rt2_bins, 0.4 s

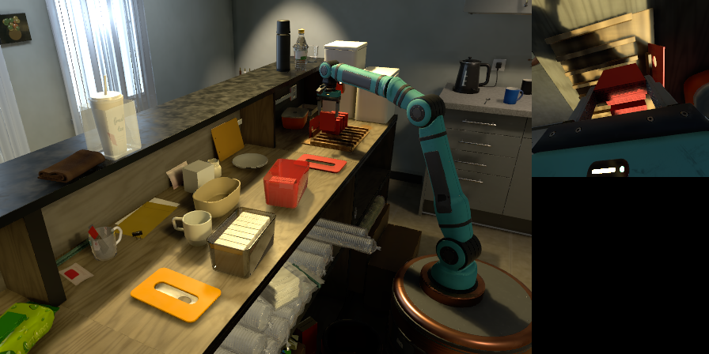R 774 -333 145, 0 0 -100, 100 -1 0, 81. Base. Camera 90 1648 774, 42 -80 -43, -89 -46 -2

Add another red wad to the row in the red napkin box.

0 123 189 160 128 128 131 70 128 128 128
